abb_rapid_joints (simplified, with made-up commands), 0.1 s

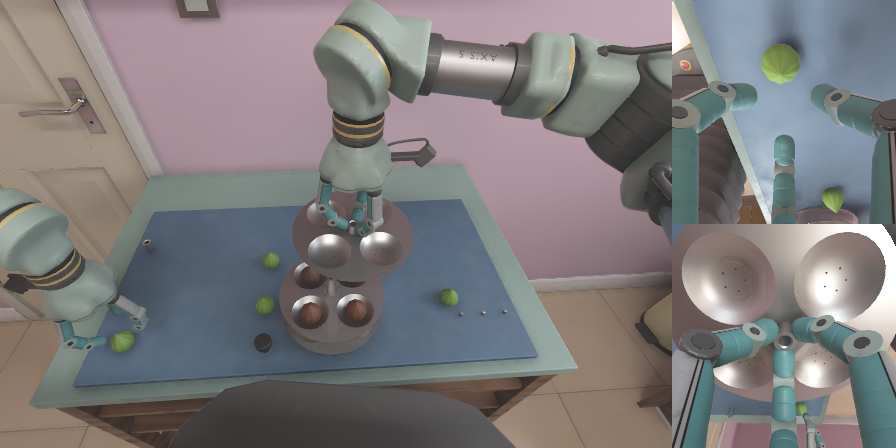R joints 101 13 -87 98 -117 115 68, 453 4 244, 1 -1 -100, -93 36 -1, 13, tips 0 -14 146, 13 8 147, -13 7 146. L joints 66 81 -76 127 -130 100 46, 340 393 85, 1 -1 -100, 87 50 0, 46, tips 0 31 147, 27 -15 147, -27 -15 147. Torso joints 363. Base. Camera 106 8 598, 69 4 -72, 7 -100 0
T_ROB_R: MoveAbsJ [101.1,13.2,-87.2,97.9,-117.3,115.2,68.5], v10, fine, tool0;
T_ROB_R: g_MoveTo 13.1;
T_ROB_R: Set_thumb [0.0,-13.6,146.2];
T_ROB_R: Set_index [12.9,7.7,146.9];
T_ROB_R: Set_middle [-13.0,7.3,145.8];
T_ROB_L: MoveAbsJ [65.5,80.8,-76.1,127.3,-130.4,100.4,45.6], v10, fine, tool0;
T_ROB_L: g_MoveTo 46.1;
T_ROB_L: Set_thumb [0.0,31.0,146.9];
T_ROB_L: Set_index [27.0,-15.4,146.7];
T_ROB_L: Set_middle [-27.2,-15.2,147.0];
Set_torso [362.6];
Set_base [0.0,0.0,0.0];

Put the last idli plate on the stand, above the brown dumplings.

T_ROB_R: MoveAbsJ [99.2,9.7,-84.9,100.6,-119.1,116.3,75.8], v300, fine, tool0;
T_ROB_R: g_MoveTo 0.0;
T_ROB_R: Set_thumb [0.0,-8.9,143.9];
T_ROB_R: Set_index [6.0,2.9,143.5];
T_ROB_R: Set_middle [-7.3,4.5,143.0];
T_ROB_L: MoveAbsJ [63.8,82.5,-76.9,125.5,-130.3,97.4,43.8], v150, fine, tool0;
T_ROB_L: g_MoveTo 46.2;
T_ROB_L: Set_thumb [0.0,31.1,146.9];
T_ROB_L: Set_index [27.1,-15.2,146.7];
T_ROB_L: Set_middle [-27.3,-15.2,147.0];
Set_base [0.2,0.0,0.0];
